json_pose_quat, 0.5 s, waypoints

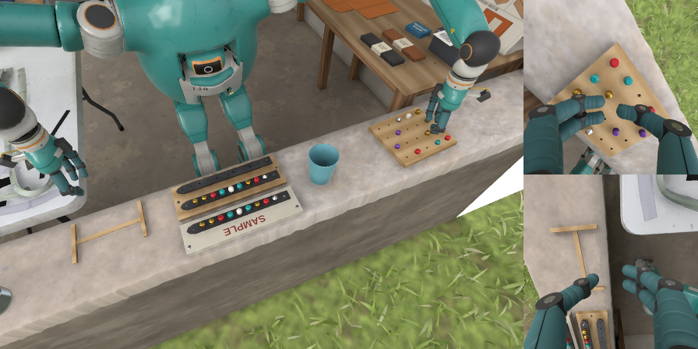R 381 -398 123, -1 1 -100, -100 0 1, 33, tips 0 -25 145, 12 24 146, -12 24 147. L 513 523 56, -1 0 -100, 80 -61 -1, 14, tips 0 16 129, 12 -15 130, -12 -15 131. Base. Camera 901 -101 679, -55 16 -82, 36 93 -5
{"right": {"position": [0.381, -0.398, 0.123], "rotation": [0.002, -0.706, 0.708, 0.007], "gripper": 0.033, "thumb": [0.000, -0.025, 0.145], "index": [0.012, 0.024, 0.146], "middle": [-0.012, 0.024, 0.147]}, "left": {"position": [0.513, 0.523, 0.056], "rotation": [0.003, -0.896, -0.444, 0.005], "gripper": 0.014, "thumb": [0.000, 0.016, 0.129], "index": [0.012, -0.015, 0.130], "middle": [-0.012, -0.015, 0.131]}, "base": [0.000, 0.000, 0.000]}

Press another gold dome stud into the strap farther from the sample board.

{"right": {"position": [0.381, -0.398, 0.122], "thumb": [0.000, -0.026, 0.145]}, "left": {"position": [0.513, 0.525, 0.048], "rotation": [0.003, -0.898, -0.440, 0.005], "thumb": [0.000, 0.016, 0.130], "index": [0.012, -0.016, 0.131], "middle": [-0.012, -0.015, 0.130]}}
